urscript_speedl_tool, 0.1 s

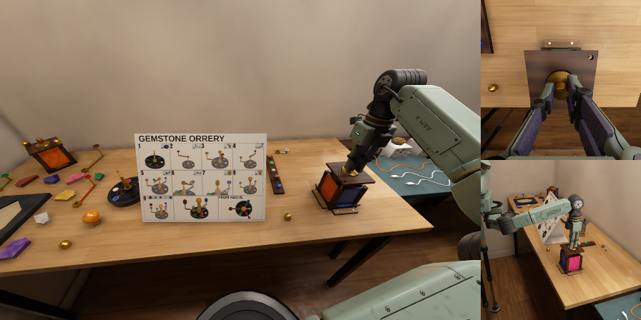R 374 342 407, 0 100 0, 100 0 9, 18. Base. Camera 514, 0 62 78, 100 0 0

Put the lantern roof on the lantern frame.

speedl(in_tool([-0.002, 0.000, 0.011, 0.00, 0.00, 0.00]), a=5)
rq_move(228)
set_base([0.000, 0.000, 0.00])
